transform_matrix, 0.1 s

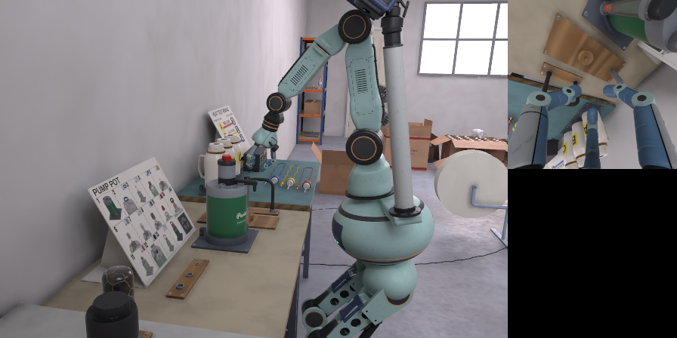R 332 -126 225, 31 -14 -94, 94 -10 33, 39, tips 0 -27 146, 24 14 146, -24 14 146. Base. Camera 318 1403 582, 1 -97 -24, -100 -2 2
matrix: 0.143 0.938 0.314 0.332 0.984 -0.102 -0.144 -0.126 -0.103 0.330 -0.938 0.225; gripper: 0.039; thumb: 0.000 -0.027 0.146; index: 0.024 0.014 0.146; middle: -0.024 0.014 0.146
base: 0.000 0.000 0.000

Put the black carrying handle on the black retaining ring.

matrix: 0.356 0.911 0.207 0.324 0.933 -0.331 -0.144 -0.168 -0.063 0.244 -0.968 0.215; thumb: 0.000 -0.028 0.146
